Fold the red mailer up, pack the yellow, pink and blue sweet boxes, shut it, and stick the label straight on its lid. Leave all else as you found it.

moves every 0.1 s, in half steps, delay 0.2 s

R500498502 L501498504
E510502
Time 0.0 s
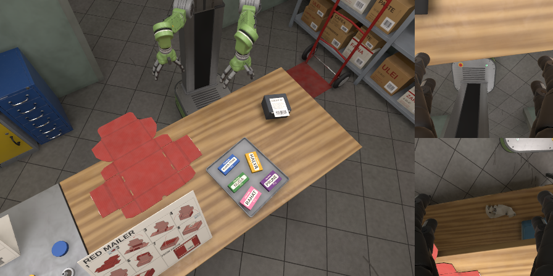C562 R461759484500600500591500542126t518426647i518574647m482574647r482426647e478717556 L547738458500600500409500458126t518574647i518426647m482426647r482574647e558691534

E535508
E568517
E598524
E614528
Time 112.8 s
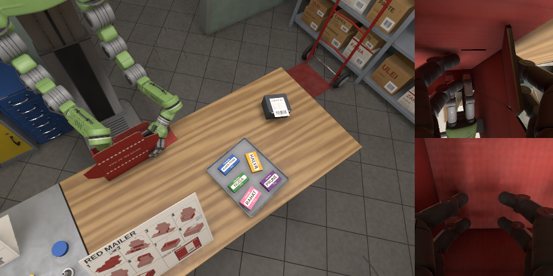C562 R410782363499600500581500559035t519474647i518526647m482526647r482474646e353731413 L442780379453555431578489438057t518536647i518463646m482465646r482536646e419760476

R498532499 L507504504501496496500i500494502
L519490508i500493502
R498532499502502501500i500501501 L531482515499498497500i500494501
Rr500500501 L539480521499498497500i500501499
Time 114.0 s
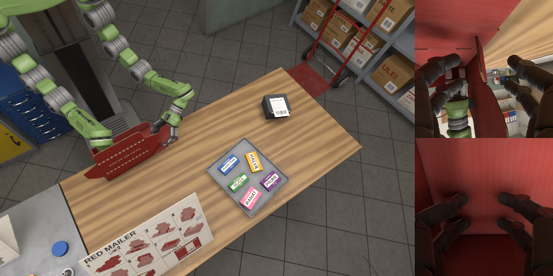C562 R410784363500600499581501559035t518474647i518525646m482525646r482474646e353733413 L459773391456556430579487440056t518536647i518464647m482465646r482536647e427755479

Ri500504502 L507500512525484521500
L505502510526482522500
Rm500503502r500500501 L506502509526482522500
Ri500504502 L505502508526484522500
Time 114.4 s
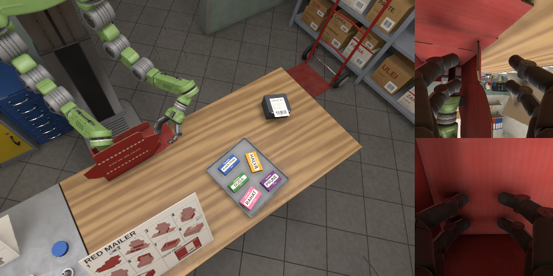C562 R410784363500600499581501559034t518474647i518525646m482525646r482474646e353733413 L463773395456560433585505448060t518538647i518462647m482462646r482538647e429752480

Rt500499500i500505502 L503502509526484522500
L503502509526482522500
L505502510525482521500
Ri500505503m500504502 L505502510525484521500
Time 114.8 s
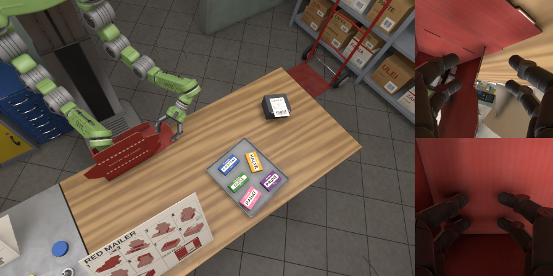C562 R410784363500600499581500559034t518474647i518525646m482525646r482474647e352733413 L464773398454565439588528462060t518538647i518462647m482462646r482538647e431748479

Ri500506503 L506502509526484522500
L506502509527482520500
L505502510527482520500
Rt500499501m500505501 L505502510526484522500
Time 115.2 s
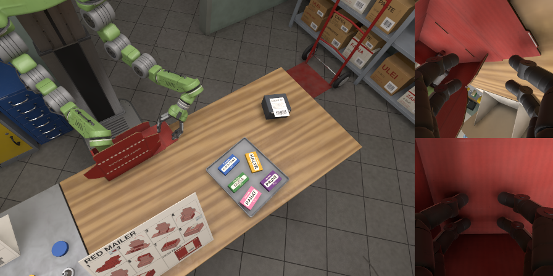C562 R410784363501600499581500559034t518474646i518525646m482525647r482474647e352733413 L465773401450568446586548481060t518538647i518462647m482462646r482538647e433743478

Ri500507503 L506502509525484521500
L504502505532470528500
Rm500505501 L502502501546446540500
Ri500508502 L501500498556432546500e501480498
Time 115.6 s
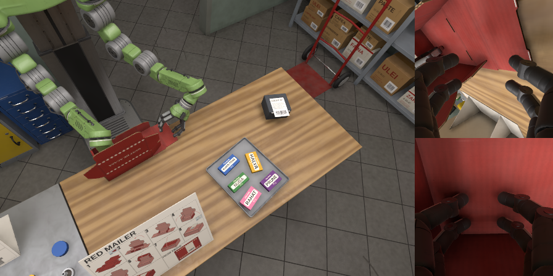C562 R410784363501600499581500559034t518474647i518525646m482525647r482474647e352733413 L466773404446569452578563503060t518538647i518462647m482462646r482538647e436737476

Rm500506501 L499502497559428548500
Rt500498500 L499502497560426551500e500486500
L499502497560424551500e500496500
Rr500499501 L501502498559426548500e500500500
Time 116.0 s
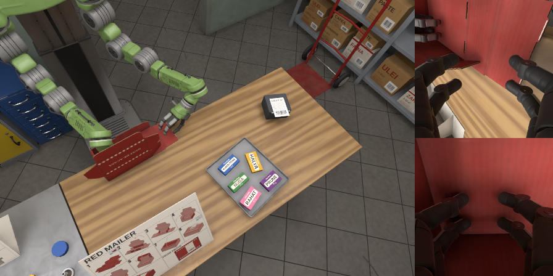C562 R410784363501600499581500559035t518475647i518526646m482527647r482475647e352733413 L466773405445569454533569564060t518538647i518462647m482462646r482538647e437732476

Rm500504501 L499502497559426548500e500502500
Rt500497501r500499501 L499502497558426550500e500502500
L499502497558426550500e500500500
Ri500508503 L503514478546434540500
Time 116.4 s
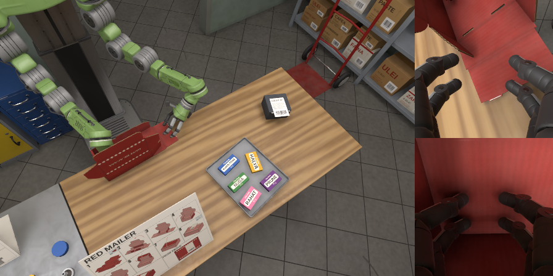C562 R410784363501600499581500559035t518475646i518526646m482527646r482475646e352733413 L466773405445570454476540589060t518538647i518462647m482462646r482538647e437732476

L508536441523450520500
Rr500498501 L509540434505470503500
Rm500503501 L506520461498486499500
L500506488498496499500
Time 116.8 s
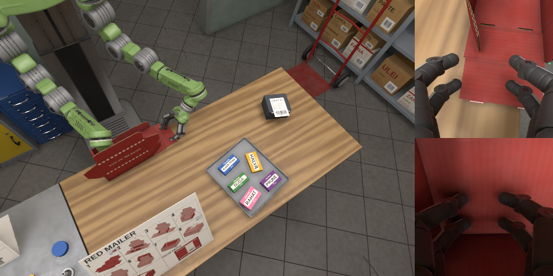C562 R410784363501600499581500559035t518474646i518526646m482527646r482474646e352733413 L467776399448570450430499572060t518538647i518462647m482462646r482538647e437733474

L499500497
hold
L497502505500502500500e497508505
Rt500497502m500503502 L489502517500506500500e493514510
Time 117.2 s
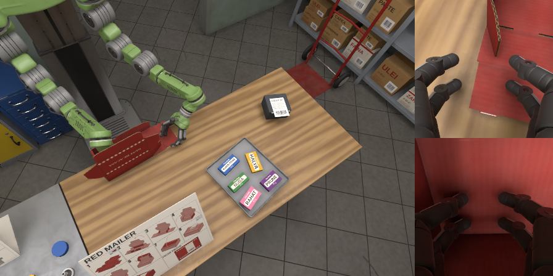C562 R410784363501600499581500559035t518474646i518526646m482526646r482474646e352733413 L468779394451569447426500567060t518538647i518462647m482462646r482538647e436734473

L485502526500510500500
L484500528500510500500
Ri500509503r500498501 L480502516500508500500
Rm500503501 L469502492
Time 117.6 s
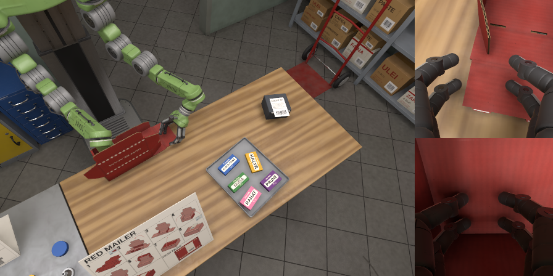C562 R410784363501600499581500559035t518474647i518525646m482526647r482474647e352733413 L466779398449569449429500570060t518538647i518462647m482462646r482538647e435736475

L463502473
Ri500510503 L461500468
Rt500496501 L464500479500504500500
L463500498500508500500
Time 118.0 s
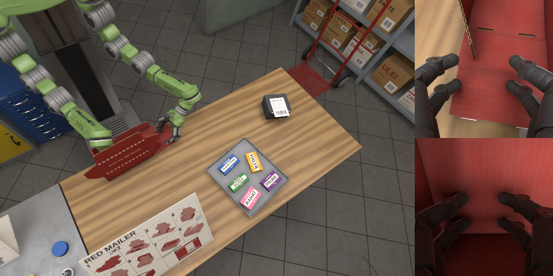C562 R410784363501600499581500559035t519474647i518525647m482526647r482474647e353733413 L460779398448569450431500573060t518538647i518462647m482462646r482538647e431738475

L463502505502512501500
L457502500502510501500
L451502487500508500500i500501500
Rt500496501i500511503 L448502473
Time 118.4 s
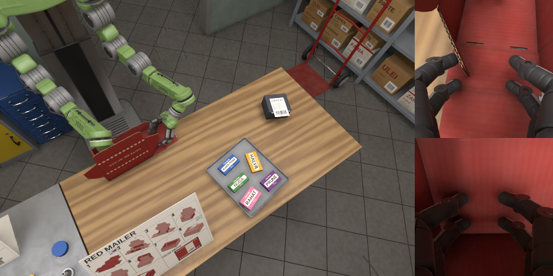C562 R410784363501600499581500559035t519474647i518525647m482526647r482474647e352733413 L451779397445570454436500577060t518538647i518461647m482462646r482538647e426739475

Rt500496500 L449500462
L449502457
Rm500503500 L449502457
Ri500511502 L447502456
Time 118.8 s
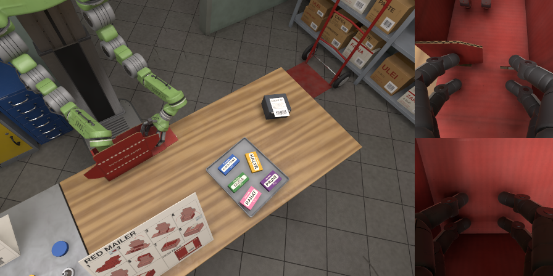C562 R410784363501600499581500559035t519474647i518525647m482526647r482474647e352733413 L441779392444570455438500578059t518538647i518462646m482462646r482538647e422741474

L476500477
Rt500499501 L527502517
Rt500502499i500498500m500495499r500504499 L563502546i500498500
Rt500507498i500489497m500488497r500511497 L573502557
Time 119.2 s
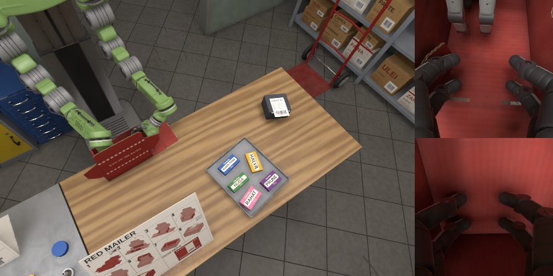C562 R410784363501600500581499559037t519473646i518526646m482527647r482475646e352733413 L432779385444570455438500578058t518538647i518463646m482462646r482538647e418742471

Rt500512497i500481495m500481495r500517495 L572500559e535492520
Rt500517495i500476492m500478492r500521492 L566500560e532492521
Rt500515497i500484495m500485495r500513495 L554500564e525494524
Rt500496503i500515505m500515505r500484505 L542502568
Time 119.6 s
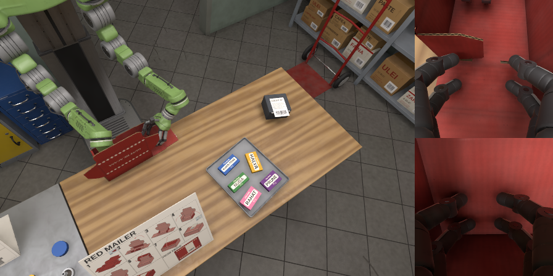C562 R410785362500600499581501559028t519474645i518519644m482518644r482484644e353733413 L446779396444569455438500578060t518538647i518462646m482462646r482538647e424740475

Rt500487507 L513504571
Rt500481508i500520506m500520506r500481506 L475504572
Rt499482506i500517504m500517504r500484504 L452504548
Rt499482505i500515503m500515503r500487503 L452502504
